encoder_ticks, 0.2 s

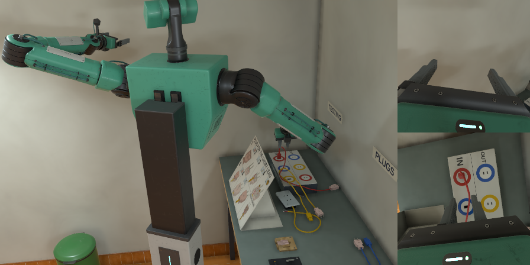R joints 34 38 -52 82 47 -56 7, 664 -266 187, 39 19 -90, 44 -90 1, 32. L joints 55 137 -53 138 -26 -9 -51, 421 500 795, 100 -3 -7, -5 -97 -22, 110. Torso joints 921. Base. Camera -1217 -631 1165, 83 37 -42, 38 -92 -7
2440,2485,1457,2982,2579,1411,2130,32,2674,3606,1450,3623,1755,1948,1467,110,921,0,0,2048

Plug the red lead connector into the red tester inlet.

2432,2554,1453,3071,2629,1294,2140,32,2673,3606,1451,3623,1755,1947,1467,110,921,0,0,2048
